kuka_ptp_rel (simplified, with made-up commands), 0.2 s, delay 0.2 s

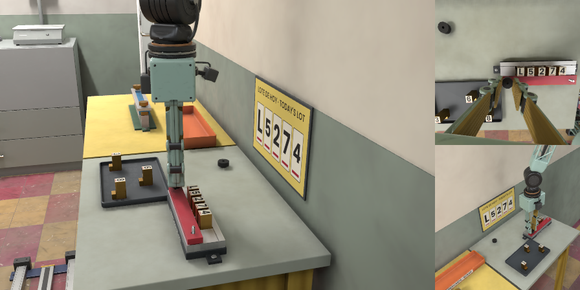R joints 44 40 119 0 21 -125, 508 -465 78, 0 0 -100, -98 17 0, 27. Torso joints 163. Camera -301 -327 443, 90 -25 -35, -27 -96 0

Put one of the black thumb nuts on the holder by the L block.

PTP_REL {A1 -0.02, A2 -0.01, A3 0.03, A4 -0.07, A5 -0.04, A6 12.75}
GRIP(23.5)
